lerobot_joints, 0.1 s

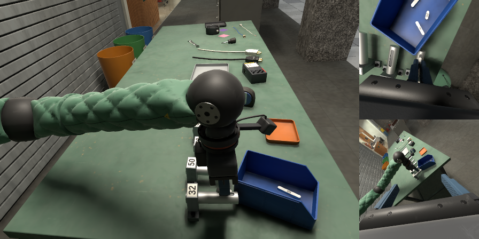R joints -10 48 47 144 -94 79 26, 493 -448 347, 75 45 -48, 26 -88 -41, 110. L joints 62 7 -67 87 -122 100 19, 766 -193 72, 5 -7 -100, -78 -62 0, 7. Torso joints 660. Camera 511 -353 454, 56 60 -57, 68 -73 -9
{"right_j1.pos": -10.3, "right_j2.pos": 47.7, "right_j3.pos": 46.9, "right_j4.pos": 144.2, "right_j5.pos": -94.3, "right_j6.pos": 79.4, "right_j7.pos": 26.4, "right_grip.pos": 100, "left_j1.pos": 62.1, "left_j2.pos": 6.9, "left_j3.pos": -67.1, "left_j4.pos": 87.3, "left_j5.pos": -121.6, "left_j6.pos": 100.4, "left_j7.pos": 18.7, "left_grip.pos": 6, "t1.pos": 659.9}

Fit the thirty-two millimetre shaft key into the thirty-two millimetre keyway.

{"right_j1.pos": -10.3, "right_j2.pos": 47.7, "right_j3.pos": 46.9, "right_j4.pos": 144.2, "right_j5.pos": -94.3, "right_j6.pos": 79.4, "right_j7.pos": 26.5, "right_grip.pos": 100, "left_j1.pos": 61.9, "left_j2.pos": 6.7, "left_j3.pos": -67.4, "left_j4.pos": 86.8, "left_j5.pos": -121.9, "left_j6.pos": 99.9, "left_j7.pos": 18.6, "left_grip.pos": 0, "t1.pos": 659.9}
